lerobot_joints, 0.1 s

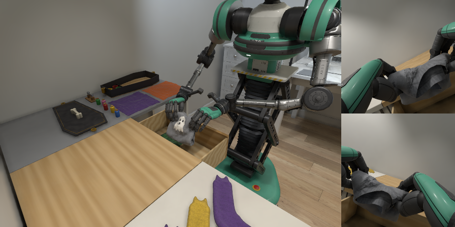R joints -16 35 -14 105 13 6 35, 462 -185 828, 59 46 -66, 75 -1 66, 4, tips 16 36 124, 22 55 126, 3 55 126, -12 51 121, -28 50 109. L joints 28 19 -77 95 125 60 -78, 463 -75 831, 65 -23 -73, -75 0 -67, 4, tips 16 -40 123, 21 -59 125, 4 -58 125, -12 -53 121, -28 -54 109. Torso joints 304. Base. Camera 1038 396 1330, -59 -63 -50, -71 70 -5
{"right_j1.pos": -15.6, "right_j2.pos": 34.6, "right_j3.pos": -13.6, "right_j4.pos": 104.8, "right_j5.pos": 12.8, "right_j6.pos": 6.2, "right_j7.pos": 34.7, "right_grip.pos": 4, "right_thumb_x.pos": 16.4, "right_thumb_y.pos": 36.0, "right_thumb_z.pos": 123.7, "right_index_x.pos": 22.5, "right_index_y.pos": 54.6, "right_index_z.pos": 125.8, "right_middle_x.pos": 3.4, "right_middle_y.pos": 54.8, "right_middle_z.pos": 125.5, "right_ring_x.pos": -12.3, "right_ring_y.pos": 51.5, "right_ring_z.pos": 120.7, "right_little_x.pos": -27.9, "right_little_y.pos": 49.6, "right_little_z.pos": 109.3, "left_j1.pos": 27.6, "left_j2.pos": 18.9, "left_j3.pos": -76.9, "left_j4.pos": 94.7, "left_j5.pos": 125.4, "left_j6.pos": 60.5, "left_j7.pos": -77.6, "left_grip.pos": 4, "left_thumb_x.pos": 16.4, "left_thumb_y.pos": -40.1, "left_thumb_z.pos": 122.8, "left_index_x.pos": 21.0, "left_index_y.pos": -58.9, "left_index_z.pos": 125.4, "left_middle_x.pos": 3.9, "left_middle_y.pos": -58.3, "left_middle_z.pos": 124.8, "left_ring_x.pos": -12.3, "left_ring_y.pos": -53.0, "left_ring_z.pos": 121.4, "left_little_x.pos": -28.1, "left_little_y.pos": -54.4, "left_little_z.pos": 109.3, "t1.pos": 304.4, "forward.pos": 0.0, "left.pos": 0.0, "turn_left.pos": 0.0}

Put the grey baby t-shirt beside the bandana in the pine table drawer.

{"right_j1.pos": -15.6, "right_j2.pos": 34.9, "right_j3.pos": -14.4, "right_j4.pos": 103.9, "right_j5.pos": 13.2, "right_j6.pos": 5.6, "right_j7.pos": 35.1, "right_grip.pos": 0, "right_thumb_x.pos": 17.2, "right_thumb_y.pos": 54.5, "right_thumb_z.pos": 116.8, "right_index_x.pos": 20.1, "right_index_y.pos": 42.7, "right_index_z.pos": 120.8, "right_middle_x.pos": 4.1, "right_middle_y.pos": 49.0, "right_middle_z.pos": 122.9, "right_ring_x.pos": -11.7, "right_ring_y.pos": 51.0, "right_ring_z.pos": 120.5, "right_little_x.pos": -27.8, "right_little_y.pos": 49.6, "right_little_z.pos": 109.3, "left_j1.pos": 27.0, "left_j2.pos": 18.6, "left_j3.pos": -76.8, "left_j4.pos": 93.9, "left_j5.pos": 126.8, "left_j6.pos": 60.1, "left_j7.pos": -78.2, "left_grip.pos": 0, "left_thumb_x.pos": 17.2, "left_thumb_y.pos": -54.1, "left_thumb_z.pos": 117.4, "left_index_x.pos": 20.4, "left_index_y.pos": -47.0, "left_index_z.pos": 121.2, "left_middle_x.pos": 4.2, "left_middle_y.pos": -53.7, "left_middle_z.pos": 122.8, "left_ring_x.pos": -12.3, "left_ring_y.pos": -52.9, "left_ring_z.pos": 121.4, "left_little_x.pos": -28.0, "left_little_y.pos": -54.3, "left_little_z.pos": 109.4, "t1.pos": 304.5, "forward.pos": 0.0, "left.pos": 0.1, "turn_left.pos": 0.0}
